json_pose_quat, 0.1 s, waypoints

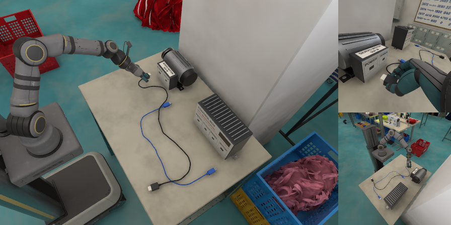R 592 45 62, 52 5 -85, 10 -100 0, 19, tips 13 25 104, 18 56 105, 3 57 105. Base. Camera 230 -638 925, 33 43 -84, 82 -57 3
{"arm": {"position": [0.592, 0.045, 0.062], "rotation": [0.013, -0.962, -0.046, -0.269], "gripper": 0.019, "thumb": [0.013, 0.025, 0.104], "index": [0.018, 0.056, 0.105], "middle": [0.003, 0.057, 0.105]}, "base": [0.000, 0.000, 0.000]}

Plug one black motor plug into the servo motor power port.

{"arm": {"position": [0.604, 0.040, 0.059], "rotation": [-0.006, -0.963, 0.021, -0.270], "gripper": 0.004, "thumb": [0.016, 0.046, 0.096], "index": [0.017, 0.040, 0.100], "middle": [0.003, 0.050, 0.103]}, "base": [0.000, 0.001, -0.001]}
